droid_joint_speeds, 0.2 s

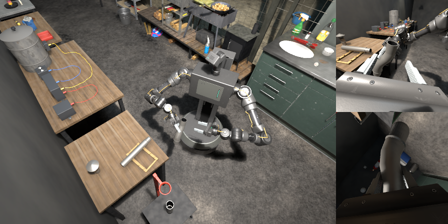R joints 39 40 -33 130 -57 -23 26, 503 -90 829, 48 78 -40, -67 3 -75, 51. L joints 58 43 -55 122 -35 13 -120, 456 31 916, 1 -99 -16, -97 3 -24, 78. Torso joints 542. Base. Camera 1234 156 2109, -54 -26 -80, -44 90 0

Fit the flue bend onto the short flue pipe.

[0.01, 0.00, -0.01, -0.01, 0.01, 0.00, -0.01, 0.62, -0.01, 0.00, 0.00, -0.01, 0.00, 0.00, -0.01, 0.29, 0.086, 0.000, 0.000, 0.00]
